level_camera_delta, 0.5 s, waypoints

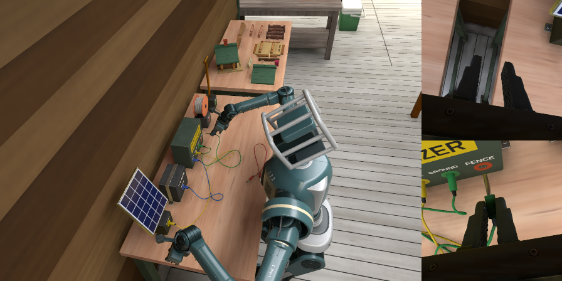R -96 1201 1310, -52 84 12, 24 1 97, 12. L -260 1114 542, -50 85 12, 25 1 97, 27. Base. Camera 1298, -6 69 72, 100 9 0

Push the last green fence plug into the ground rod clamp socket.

R500500501500500500488 L500500501500500500500 B500464500
